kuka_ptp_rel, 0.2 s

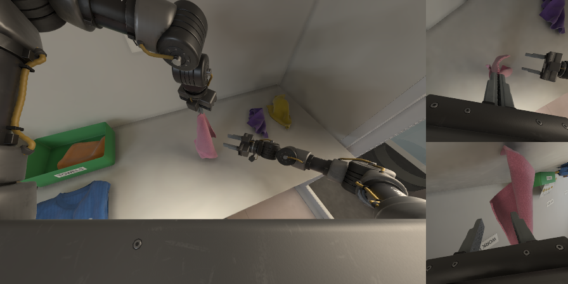R joints 39 40 -79 91 0 13 47, 540 -77 140, 41 89 -21, -91 42 1, 51. L joints 119 6 -111 109 -67 1 -13, 525 45 368, 34 -3 -94, -40 -91 -12, 2. Torso joints 843. Base. Head 0 56. Camera 122 0 746, 56 0 -83, 0 -100 0

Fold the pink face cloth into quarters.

R: PTP_REL {A1 0.04, A2 -0.05, A3 -0.01, A4 -0.06, A5 -0.03, A6 -0.02, A7 0.02}
L: PTP_REL {A1 -0.03, A2 0.07, A3 -0.03, A4 -0.04, A5 0.03, A6 0.00, A7 -0.10}
